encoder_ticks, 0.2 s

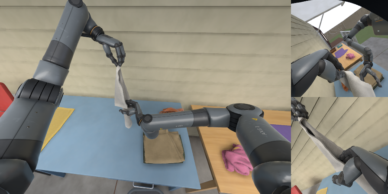R joints 64 42 -84 117 155 52 5, 521 131 1179, 27 95 -14, 96 -27 0, 44, tips 17 17 123, 26 77 124, 6 77 124, -15 77 121. L joints 77 40 -19 61 112 -111 -48, 604 135 1416, -17 -22 -96, 17 95 -25, 0, tips 19 -37 124, 24 -55 126, 6 -51 126, -13 -47 121. Torso joints 862. Base. Head 0 43. Camera 133 0 1623, 73 0 -68, 0 -100 0
2772,2528,1091,3376,3817,2636,2107,44,17,17,123,26,77,124,6,77,124,-15,77,121,2918,2500,1834,2743,3321,785,1505,0,19,-37,124,24,-55,126,6,-51,126,-13,-47,121,862,0,0,2048,2048,2537

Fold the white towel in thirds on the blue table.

2772,2528,1091,3376,3817,2636,2107,44,17,17,123,26,77,124,6,77,124,-16,77,121,2919,2500,1834,2742,3321,785,1505,0,20,-67,110,22,-35,116,6,-40,120,-13,-48,121,862,0,0,2048,2048,2537
